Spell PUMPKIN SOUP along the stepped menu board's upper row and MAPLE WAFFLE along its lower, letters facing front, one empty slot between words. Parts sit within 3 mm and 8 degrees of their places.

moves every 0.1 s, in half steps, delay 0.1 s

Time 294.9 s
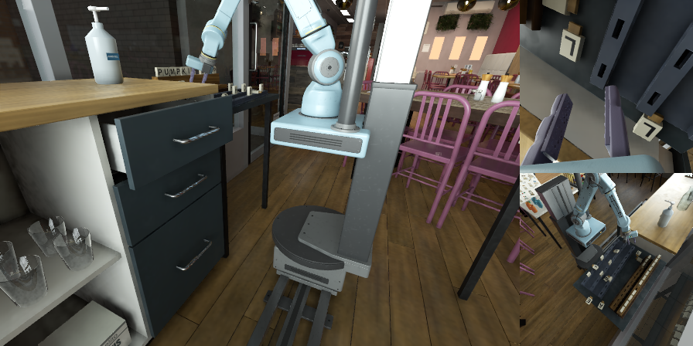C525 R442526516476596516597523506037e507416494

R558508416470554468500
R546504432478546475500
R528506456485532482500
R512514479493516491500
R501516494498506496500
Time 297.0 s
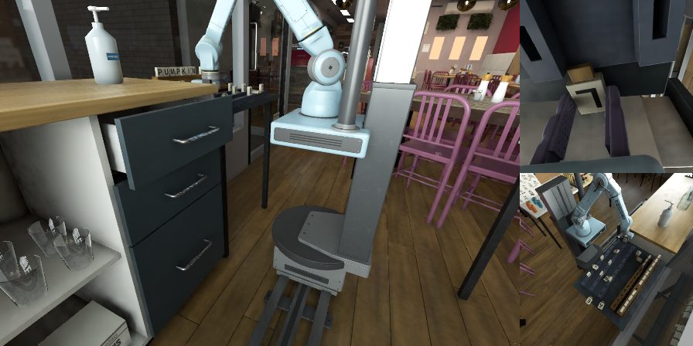C525 R452544500500600503595501468031e496424491

hold
R500500500500500500490
hold
hold
R500492500
R500484500
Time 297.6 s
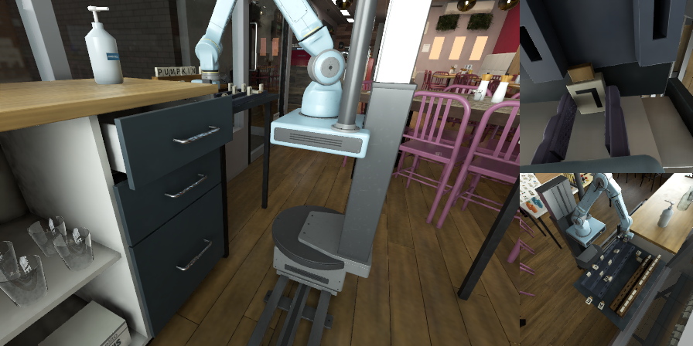C525 R452543500500600503595501468031e496423491

R500470500
R503464502
R519470516498500499500
R536480533
R562484556497500501500
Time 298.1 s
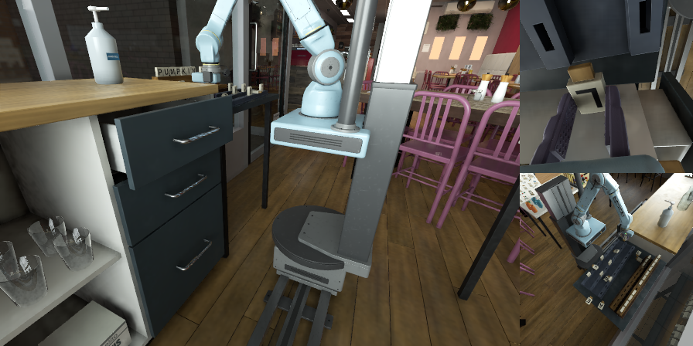C525 R455536502500600502595500468031e504418493

R582484573
R581484572497502501500
R565492555
R539510533
R519524516
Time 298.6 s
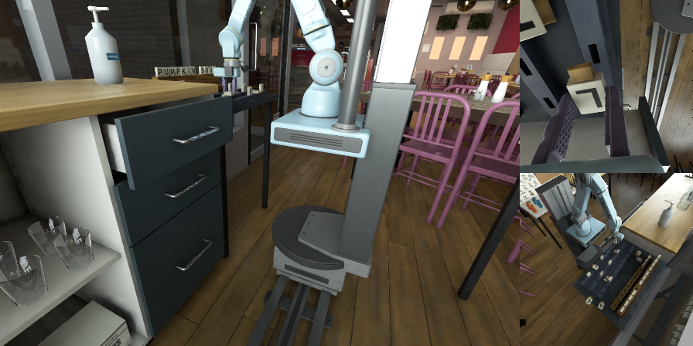C525 R474533519499600500595501468031e515413503

R502524504
R500516500
R500510500
R500506500500500500510
R500502500500500500506
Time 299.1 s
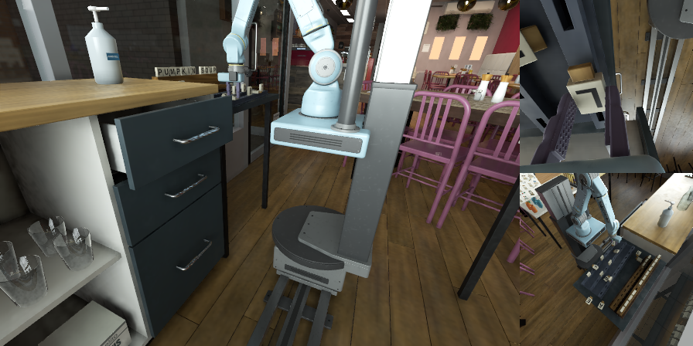C525 R475538520500600501595500468031e511415505

hold
hold
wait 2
R500494500
R500486500
R501482498499508502500
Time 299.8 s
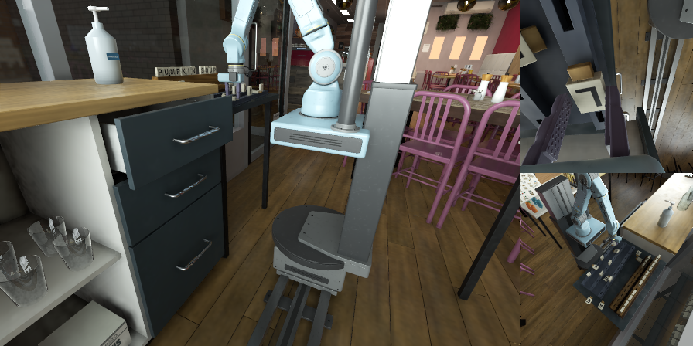C525 R475537520500600501595500468037e513414504

R499482497501522503500
R496488500502548504500
R490496497503572507500e495498469
R488502497502588508500e489502461
R488502497503598511500e486504457
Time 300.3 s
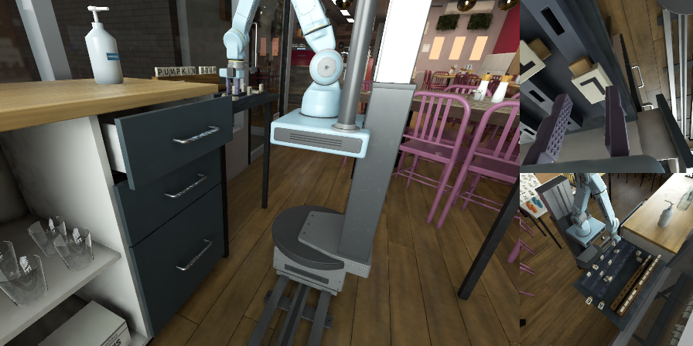C525 R473534519496600503565505424037e513413498

R488500497503602511500e487506452
R488500497504602509500
R488502497504604509500
R488502497504602509500
R489502498504604509500
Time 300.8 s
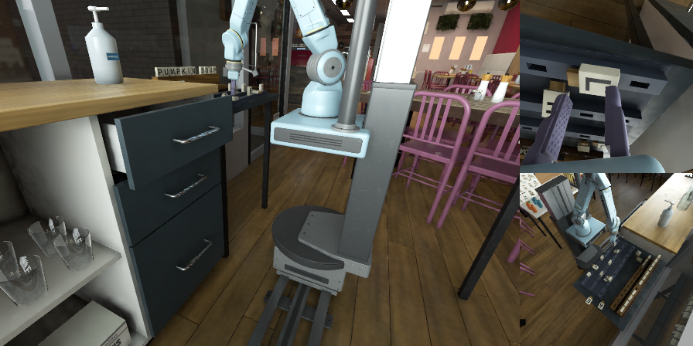C525 R470534519493599513472510404037e509416483

R488500497504604509500
R489500498504602509500
R489502498504602509500e468540420
R489502498504600509500e467548419
R490502497504600509500e467554422
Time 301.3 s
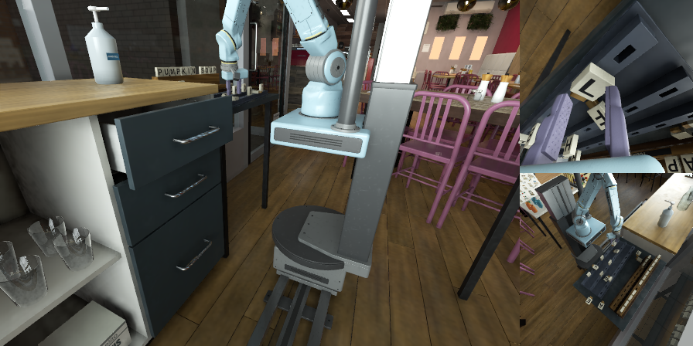C525 R467534518499598520408507462037e501425462

R492500498502592508500e471554436
R492500498502576508500e476546451
R494502499501552505500
R498502499501526503500
hold
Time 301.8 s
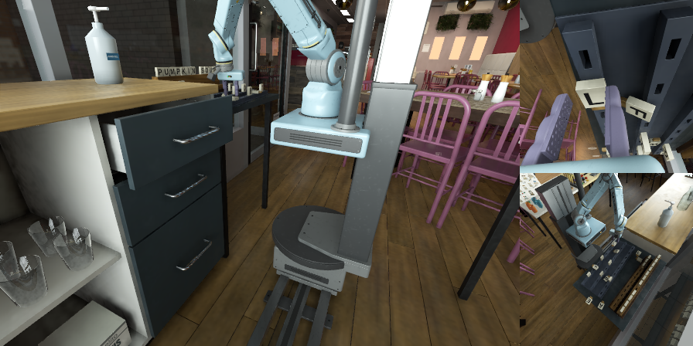C525 R465534518506598520405499531037e495436450

hold
hold
R500512500
R500524500
R500522500502500501500
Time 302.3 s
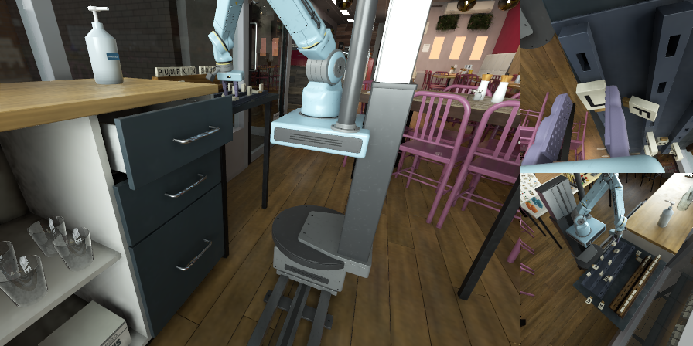C525 R465537517506598520405499531037e494437450

R501512498
R501506498
R502504501500500500487
hold
R503500499
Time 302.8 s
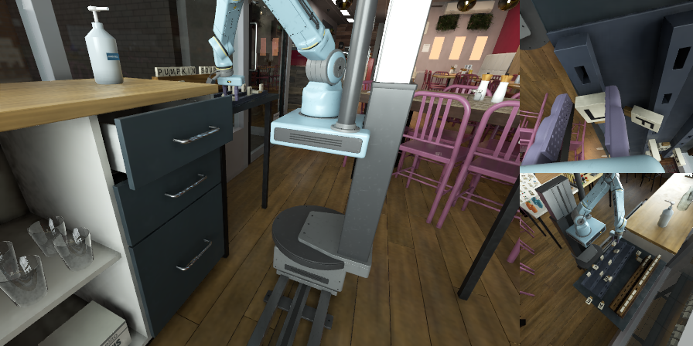C525 R465539517505598521405499531033e493438450

hold
hold
hold
R500500500500500500490
hold
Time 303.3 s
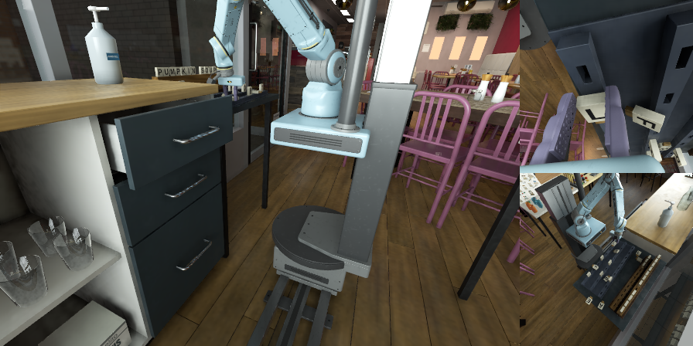C525 R466539517505598521405499531031e493438450

hold
R500494500
R500486500
R495476504498502503500
R487468511494508510500
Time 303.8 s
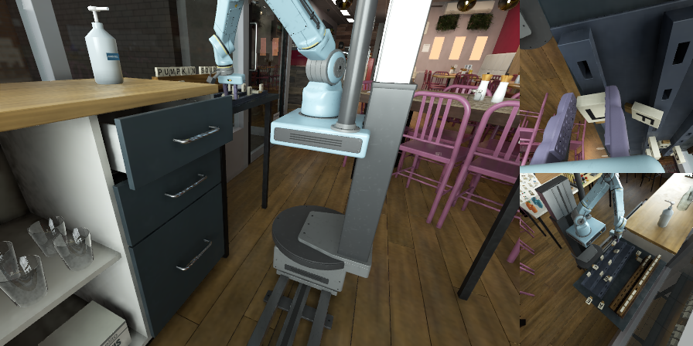C525 R465535518504598520406497533031e495436450

R469462528488520523500
R452458546485530537500
R438450561477538549500e510456585
R429442567473544556500
R424438573474546559500
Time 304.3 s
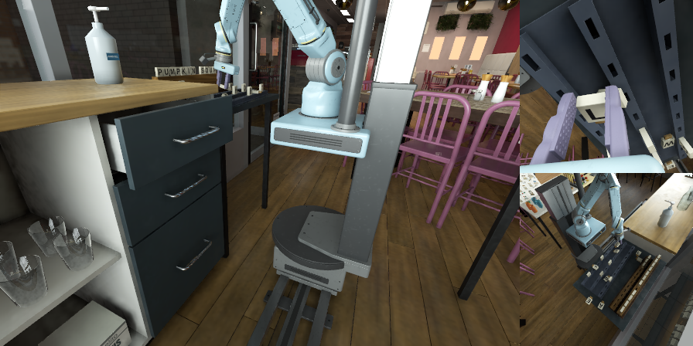C525 R452523531472596507425474561031e497426469

R425442574474546559500
R424450576473548561500
R426464577474548559500e470516550
R425476579475548562500e450536540
R427486580475548562500e441550537
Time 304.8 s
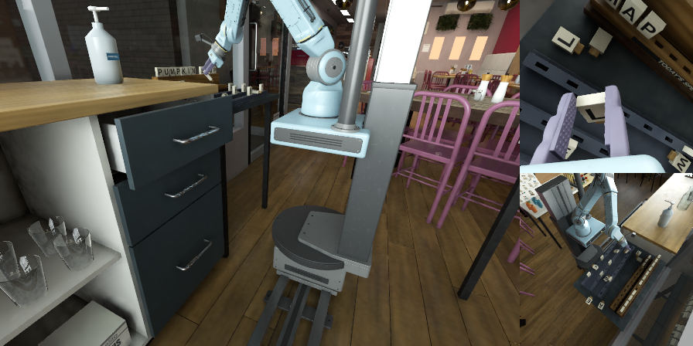C525 R431511552427568509479465592031e492427486

R430490582474548559500
R433492581474548559500
R438494577475546557500
R445498568479542550500
R459512550486530536500
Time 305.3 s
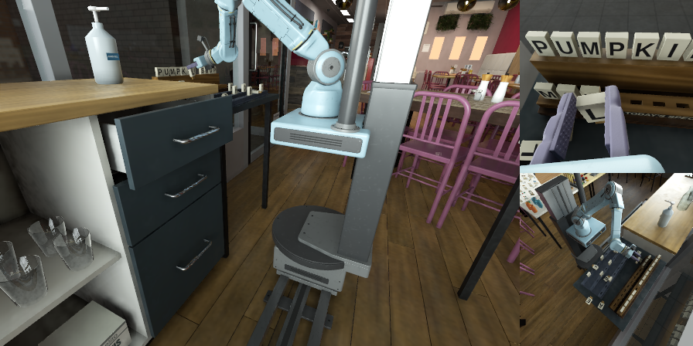C525 R414509573411528534533492594031e477443494

R473528530491518523500
R483542518
R489550507e471548501
R495538501500500500500
R497522498
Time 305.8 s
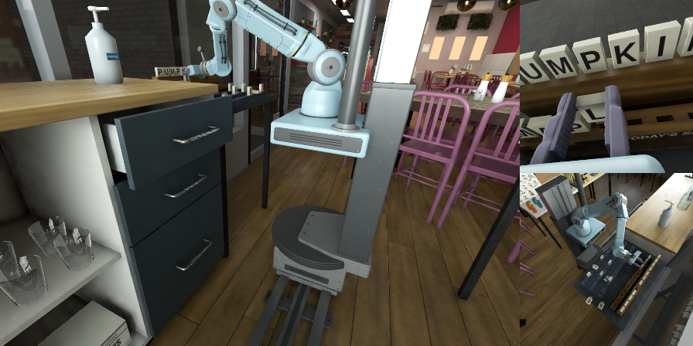C525 R409519578411521541541499591031e469456495

R500508500
hold
hold
R500502500
R500506500500502500500
R502508501501504498500
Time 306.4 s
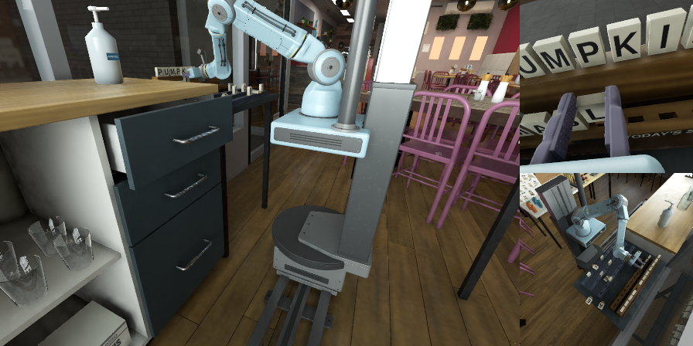C525 R409520578411521541542499591031e468457495

R502510501
R502510501
R500510500
R500508500
hold
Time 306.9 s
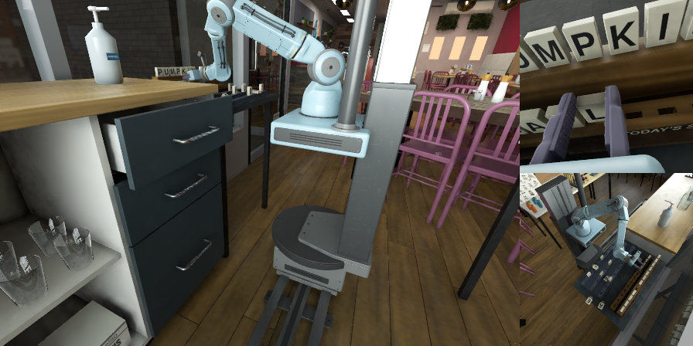C525 R409523578412521542543499590031e468459495

R500504500500500500510
R500502500500500500506
hold
hold
hold
hold
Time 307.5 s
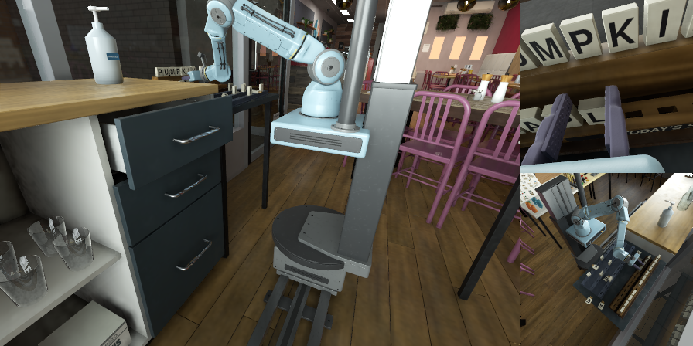C525 R409523578412521542543498590037e467459495

R501494498
R502490497
R505486491495494497500
R504486481489488491500
R502492469479478480500e539436533
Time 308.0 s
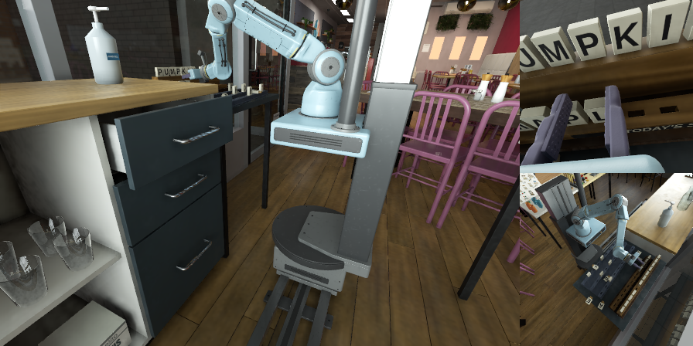C525 R410520576411526537539501592037e470454496

R497504454469470470500e549430546
R499506451472470462500
R502510445477474456500
R503514448484480453500
R504526454489490452500
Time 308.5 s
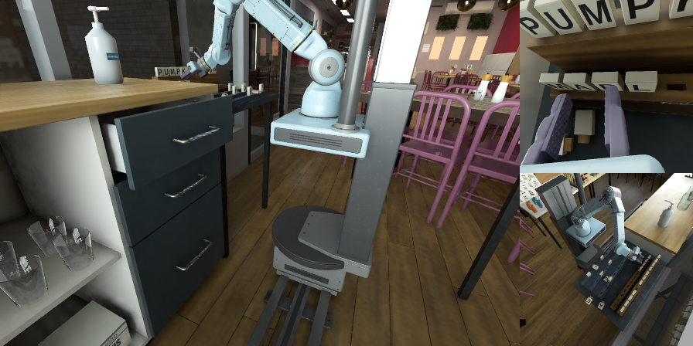C525 R410523561424565506519513597037e481440503

R506538455494500448500e490506462
R508546456499506448500e473528437
R506548462504512451500e463544429
R507546474503516460500
R505534484503512476500
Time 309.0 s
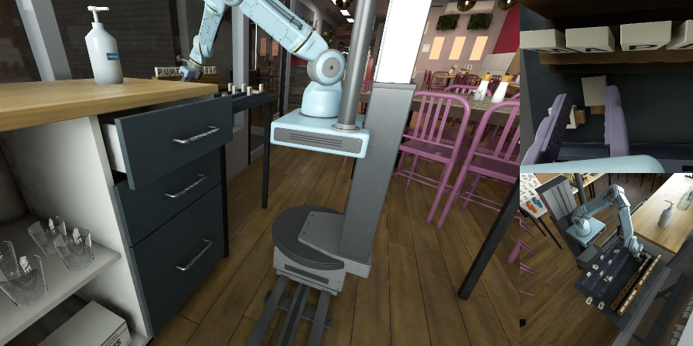C525 R412534552456589511530503595037e474447489

R503524495
R501516498
R500510500
R500506500
hold
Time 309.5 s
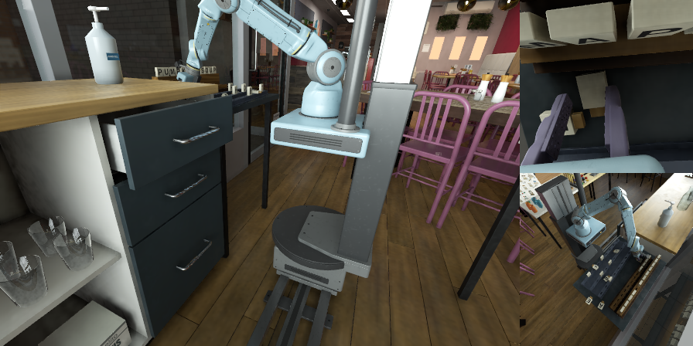C525 R412538551460591512532501595037e473450487

R500500500
hold
R500506500500502500500
R500518500
R500526500502502501500
R499522502
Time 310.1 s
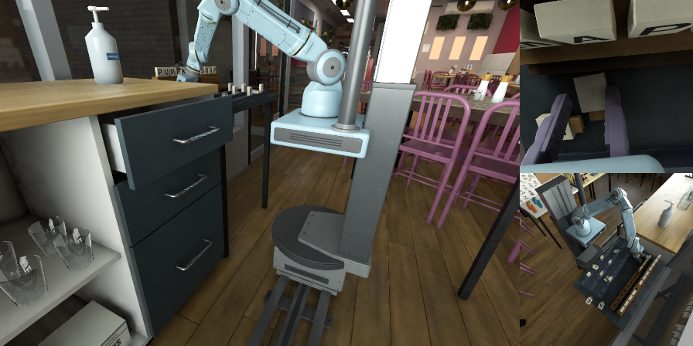C525 R412542551460591513533501594037e472452487

R498512499
R498506499
R501502498500500500487
R501500498
R499500497
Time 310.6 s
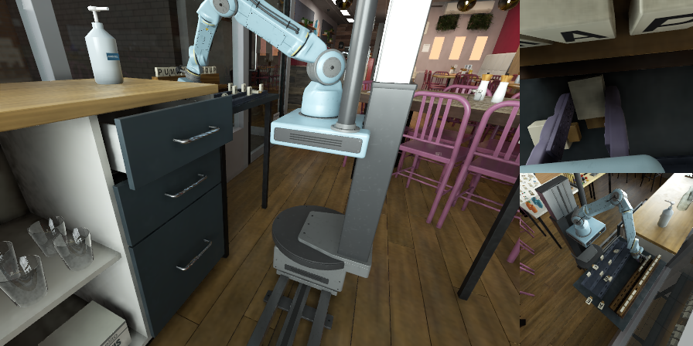C525 R412543551459590513533501594031e471453487

hold
hold
hold
R500500500500500500490
hold
hold
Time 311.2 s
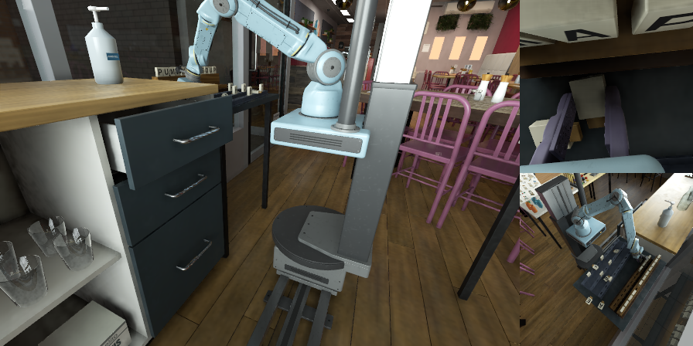C525 R412544551459590513533501594031e471453487

R500494500
R500486500
R503478499500492500500
R509472496500482500500
R521474492500460500500
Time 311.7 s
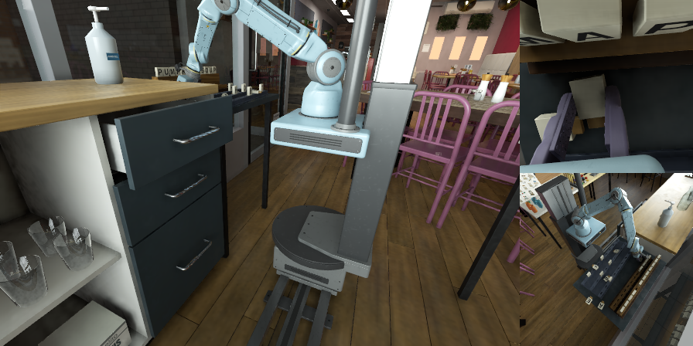C525 R413539551459590511527501596031e473449488

R531480488500438500500
R540486487500424500500
R547488484500416500500
R550492483500412500500
R549498485500412500500
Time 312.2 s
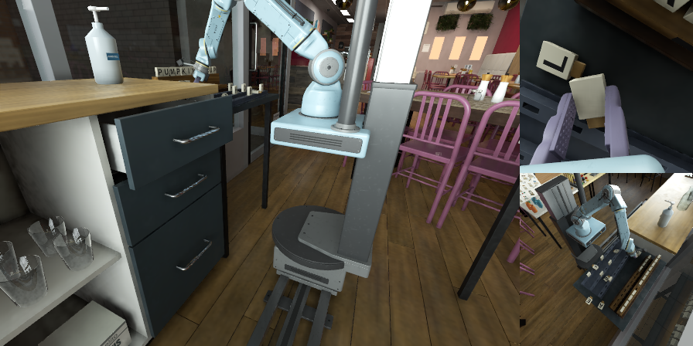C525 R424535546462591482457499590031e483438505

R543500486500422500500
R537500489500434500500
R527504493498454499500
R514510497498478499500
R504512498500492500500
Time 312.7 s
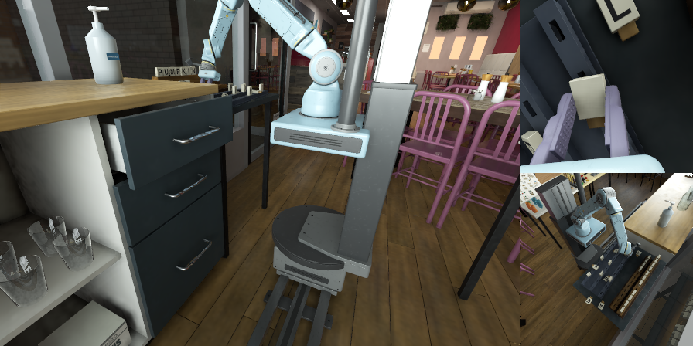C525 R432537544476591465418500557031e486437514

R500510500
R500506500
R500504500500500500510
R500502500500500500506
hold
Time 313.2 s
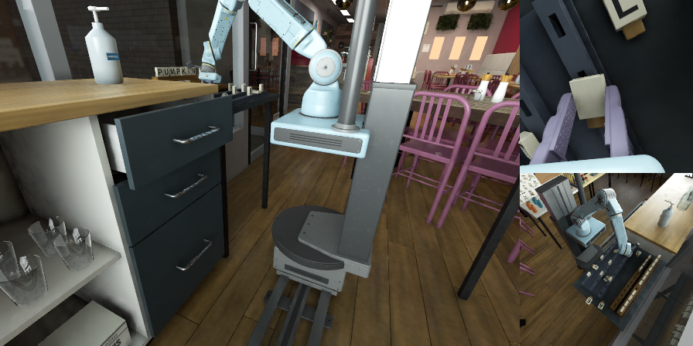C525 R432538544476591465417500556037e485438515

hold
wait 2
R500494500
R500488500501500498500
R497484501505500496500
R496484500515500490500e493494461
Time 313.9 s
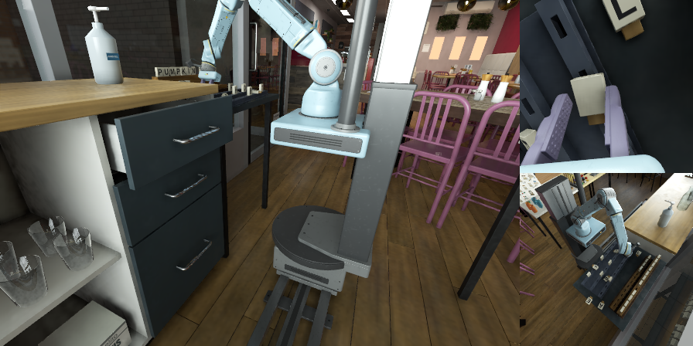C525 R432536544477591467417500556037e485437513

R498490496532500477500e481500423
R498498492548500466500e470514394
R496500491555500463500
R497498493556500466500
R498498496540500475500
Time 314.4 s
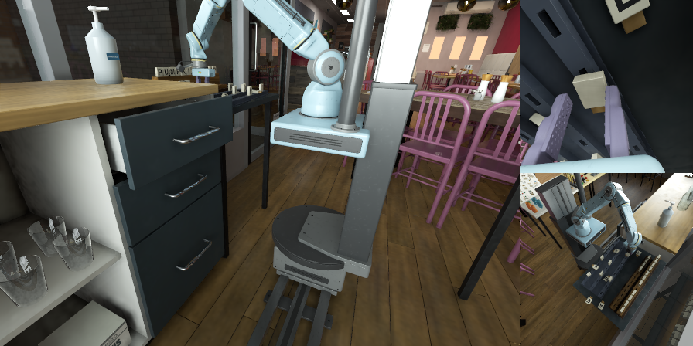C525 R431534542506599511417499556037e478442487

R498498499523500486500
R499498502509500493500
R500500500
hold
hold
R500514500
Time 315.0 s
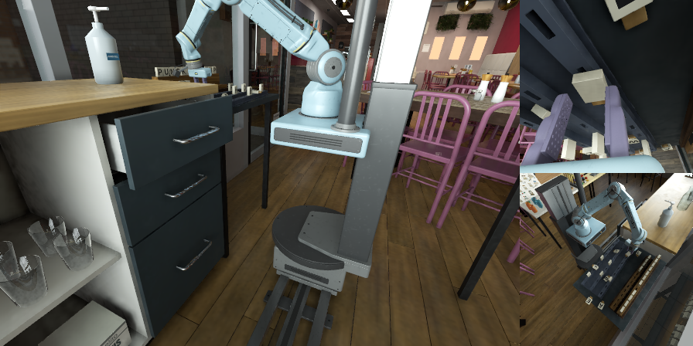C525 R431534542511598517417499556037e476445482

R498528499
R498526499501500498500
R501514498
R503506499
R503504499500500500487
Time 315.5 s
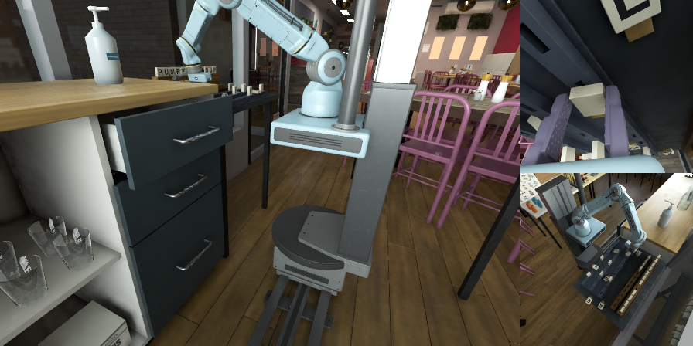C525 R431538542512598517417500556037e474448482

hold
R501500498
hold
hold
hold
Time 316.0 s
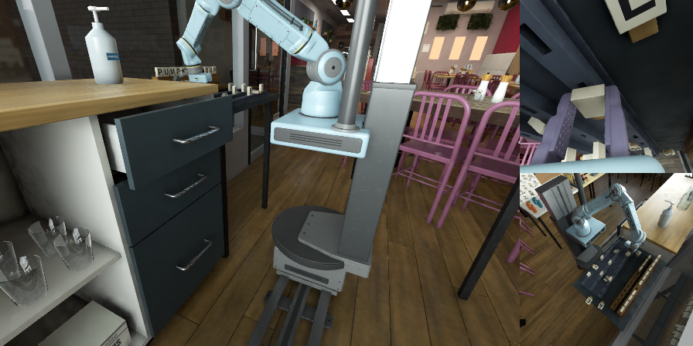C525 R431539542512598517417500556031e474448481

R500494500500500500490
R500486500499500502500
R504478505498502503500
R512472514498504508500
R530468532494512517500
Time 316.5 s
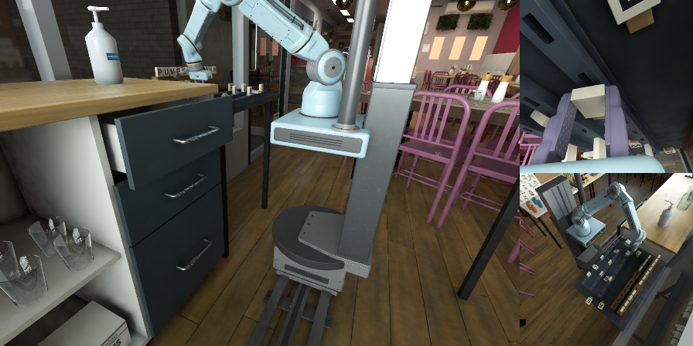C525 R432534543509598516418498557031e477444483

R548464548490518529500
R562462563487524537500
R571460573486528543500
R575458577484530546500
R577458579484530546500e591440589
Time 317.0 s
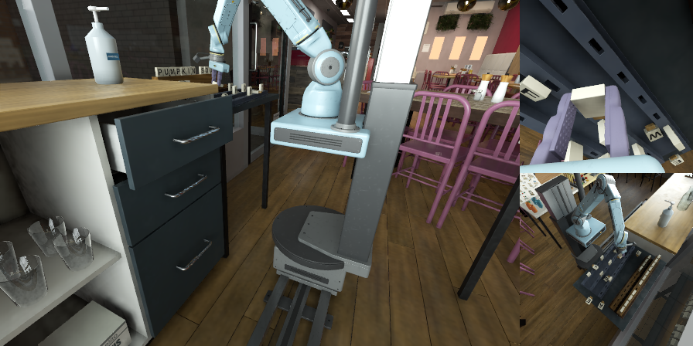C525 R452523563471596505442478578031e496424502

R575460577485528545500
R570466574486526543500
R573472576485528545500
R575476580484530546500
R578484584484530546500
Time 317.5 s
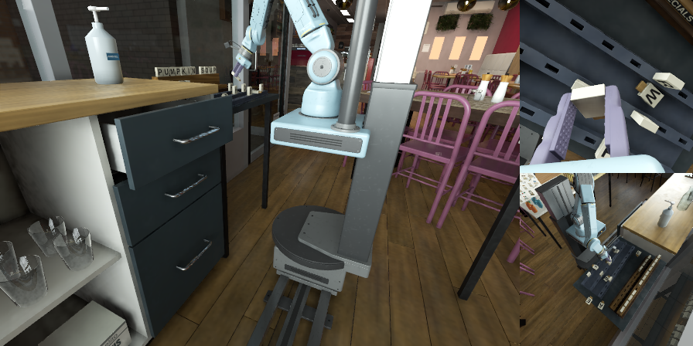C525 R473515584435576506477473593031e517417524

R578492584484530546500
R576498583486530547500
R581500586486530547500
R581504583485530545500
R581506583485530545500
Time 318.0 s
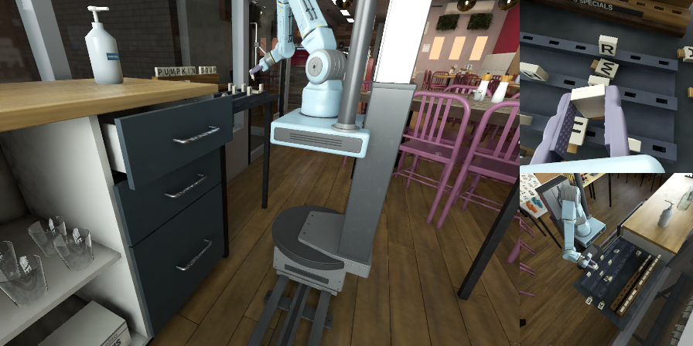C525 R493515605414547518511483598031e529425548

R577506579486528543500
R569510572488524539500
R550520553492518528500
R527532533495512516500
R506542517496506507500
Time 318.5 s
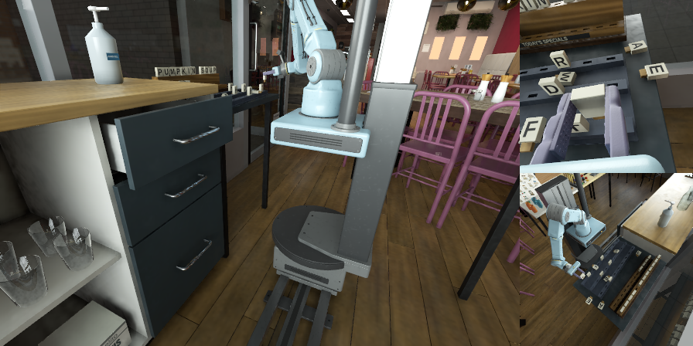C525 R509519621408522533533499594031e540438566

R497548510498502503500
R493536503
R497522501
R498510499
hold
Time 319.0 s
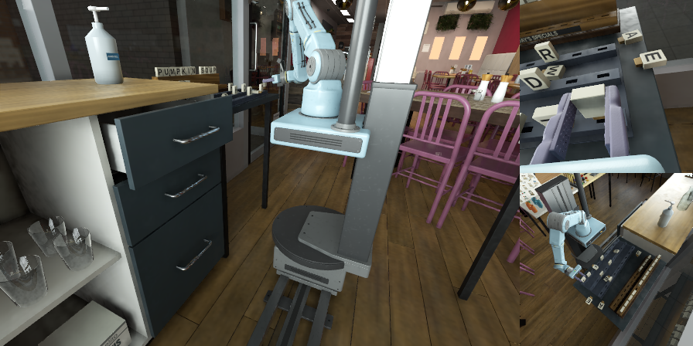C525 R508528623408521533534501594031e539444572

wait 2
R500502500
R501504503501500498500
R501508503
R500510500
R500512500
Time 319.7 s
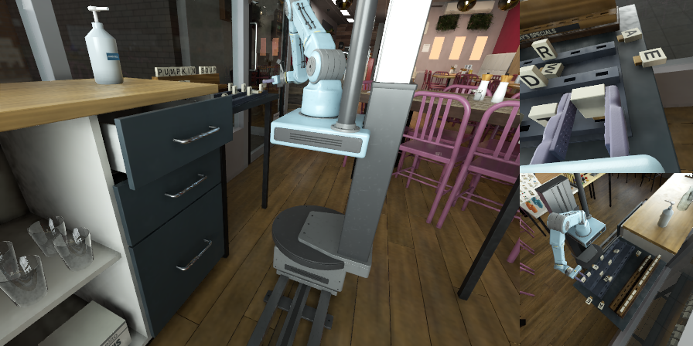C525 R508529623408522533534500594031e539445572

R500512500
R500512500
R500510500
R500510500
R500506500
